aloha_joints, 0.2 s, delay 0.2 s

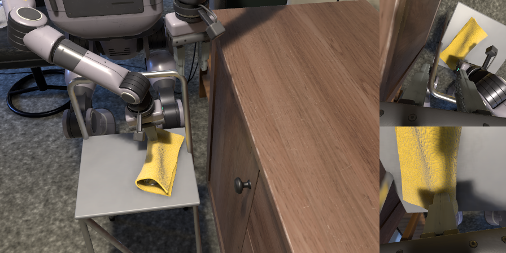R joints 84 -13 -113 52 -68 67 58, 430 103 542, -16 14 -98, 3 -99 -15, 0. L joints 112 35 -96 84 107 -98 -119, 487 207 814, 0 0 -100, 22 -98 0, 42. Torso joints 102. Camera 1126 123 1277, -70 9 -71, 13 99 0
[1.956, 0.619, -1.684, 1.466, 1.871, -1.718, -2.068, 0.45, 1.466, -0.235, -1.971, 0.912, -1.190, 1.161, 1.016, 0.00, 0.102]

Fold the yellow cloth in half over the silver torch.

[1.956, 0.619, -1.684, 1.465, 1.871, -1.719, -2.069, 0.45, 1.475, -0.194, -1.978, 0.978, -1.197, 1.143, 1.036, 0.05, 0.101]
